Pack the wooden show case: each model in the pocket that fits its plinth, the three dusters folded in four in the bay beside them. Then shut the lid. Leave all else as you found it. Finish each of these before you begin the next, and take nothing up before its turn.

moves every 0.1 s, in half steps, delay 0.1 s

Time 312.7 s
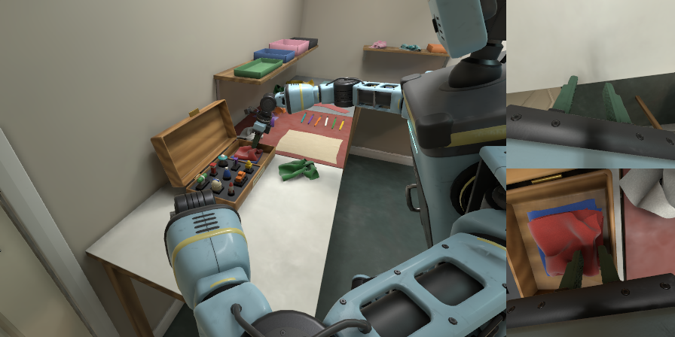C533 R503633509476597499528507596024e591563493 L476634337500600499573500431040e511566270

R500442466508514489500e490456498
R498452457504510491500
R501474471502506494500
hold
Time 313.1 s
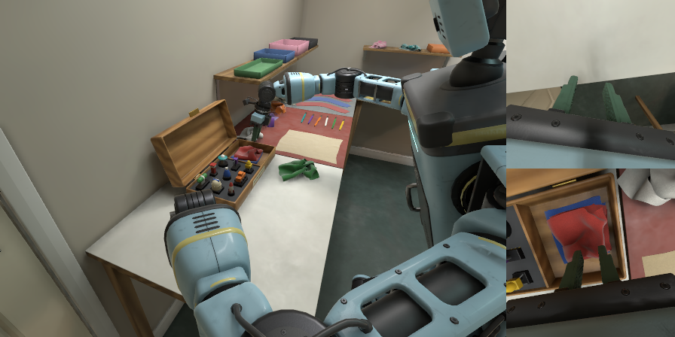C533 R503621502484598506536500593024e589556493 L476634337500600500573500431040e511566270

hold
R500500500
B501500500
B510500500
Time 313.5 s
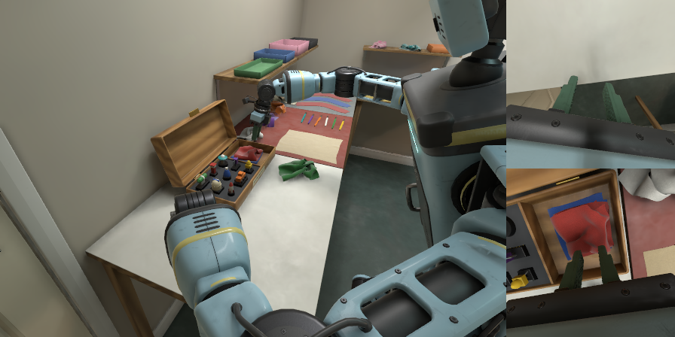C533 R504621501484599507537500593024e589555493 L476634337500600500573500431040e511566270

B523500500
B533500500
B531500500
B518500500
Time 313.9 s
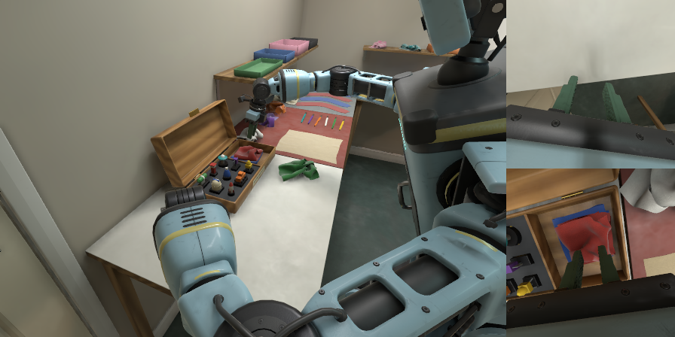C533 R494621505484599506537500593024e578555497 L466634341500600500573500431040e500566274

hold
hold
hold
hold
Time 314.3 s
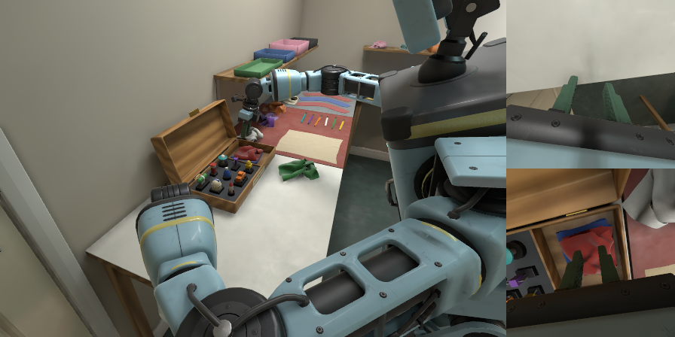C533 R493620506484598507537500593024e578555498 L465633342499600500573500431040e499566275

hold
hold
hold
R501500498498510499500
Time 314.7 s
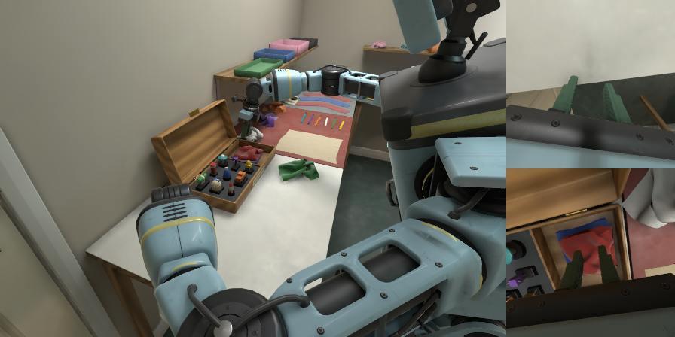C533 R492621506484599506537500593024e577555498 L464633342500600500573500431040e499566275

R500504497497522498497
R498506496496528499500
R498504496496532499500
R501504496496534499500
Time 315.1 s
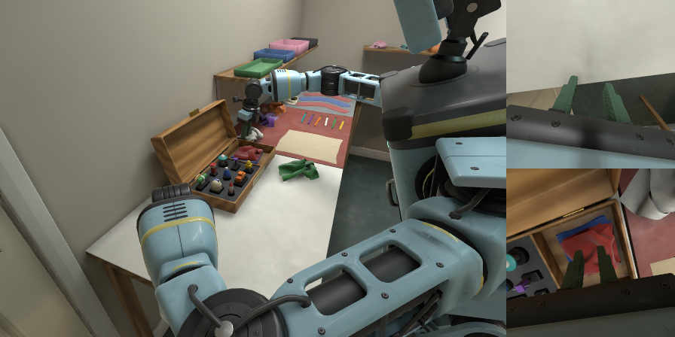C533 R492622506486599506551502586021e576556497 L464634342500600499573500431040e499566275

R501506496496536499500
R501506496494536498500
R499504494494536498497
R499506494494534498500
